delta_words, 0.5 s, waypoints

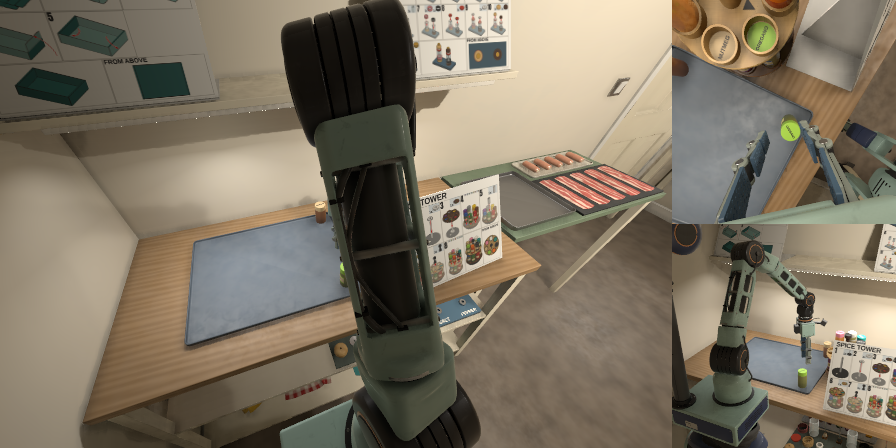R 36 558 510, 2 100 2, 86 -1 -51, 54. Base. Head -20 43. Camera 1577, 0 68 74, 100 0 0

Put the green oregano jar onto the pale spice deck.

R left 2 down 30 near 26 tipnear 1 B500500500 E500500
